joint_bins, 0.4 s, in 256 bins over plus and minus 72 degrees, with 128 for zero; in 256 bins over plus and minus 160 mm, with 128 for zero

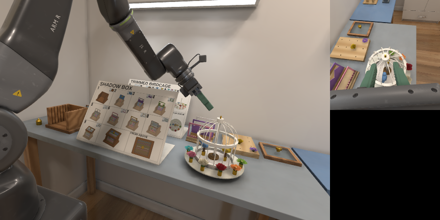R joints 21 33 96 -64 43 -75, 525 -356 1040, 13 -71 -69, -98 -18 0, 36. Torso joints 449. Base. Camera -93 -362 1162, 93 26 -25, 29 -95 9

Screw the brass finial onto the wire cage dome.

109 115 132 148 142 118 102 128 128 128 128
